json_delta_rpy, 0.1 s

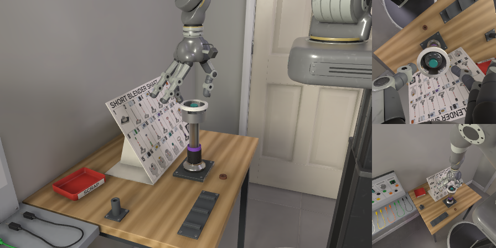R 443 31 1061, 0 0 -100, 59 80 0, 80, tips 0 -52 176, 30 123 159, 0 51 178, -30 124 157. Base. Camera 142 885 1326, 33 -86 -38, -94 -35 -1

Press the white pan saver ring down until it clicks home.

{"arm": {"position": {"x": -4.6, "y": -0.5, "z": 16.1}, "grip": 0.65}}
